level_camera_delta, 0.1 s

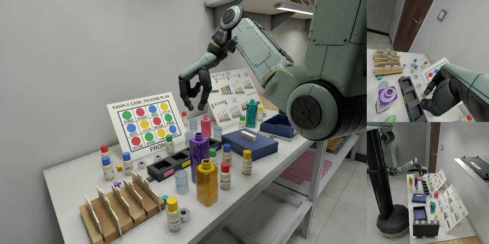R 26 159 607, -1 100 -1, -97 -1 23, 3, tips 20 39 148, 22 69 149, 8 52 90, -14 48 79. Base. Camera 378, -2 33 94, 100 7 0

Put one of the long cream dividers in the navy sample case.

R455510470500484502497t501512496i502489496m500500497r500501498 B500500500
